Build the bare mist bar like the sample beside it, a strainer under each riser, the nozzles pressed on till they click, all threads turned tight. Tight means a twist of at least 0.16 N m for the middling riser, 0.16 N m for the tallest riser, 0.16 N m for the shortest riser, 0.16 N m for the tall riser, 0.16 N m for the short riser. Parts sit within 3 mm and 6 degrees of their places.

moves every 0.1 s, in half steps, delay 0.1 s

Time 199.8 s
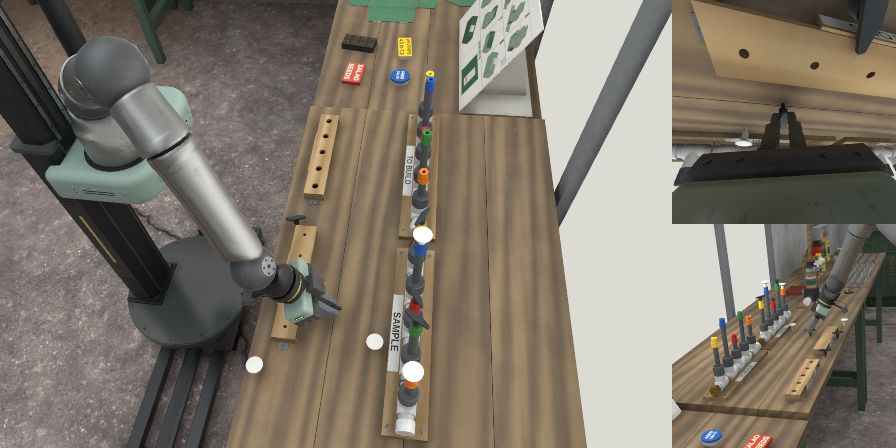C554 R488726369553585507486500599011e416606404

R516448523500492502500
R530430545498484504500
R539428560498480504500
R540434566500478502500
R544440568500478502500
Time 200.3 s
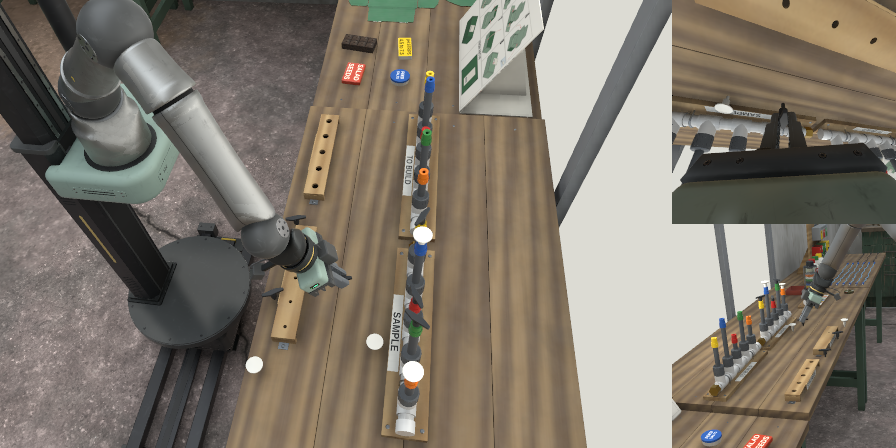C554 R496709382549586514472501596011e419596418

R548442570500480502500
R548444572500480502500
R548444572500478502500
R548446574502478500500
R550446575502480500500
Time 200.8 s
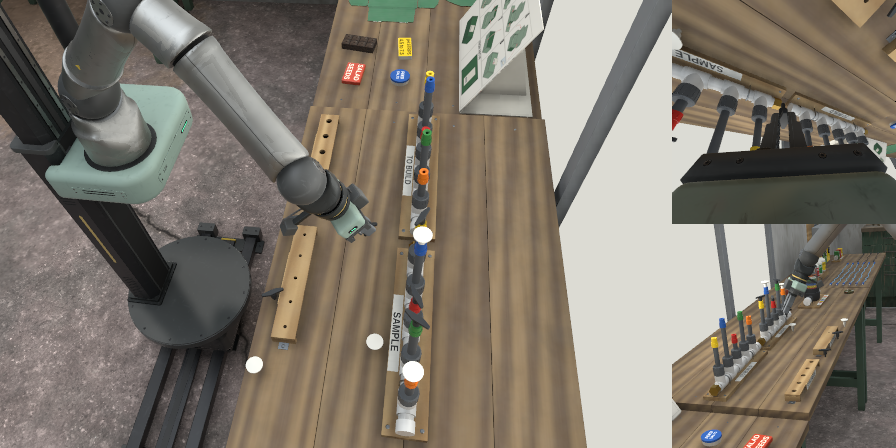C554 R509694401544587523453500588011e422592430

R550448575500480500500
R549450577500478500500
R549452577502478498500
R549454577502480498500
R549456577502480498500
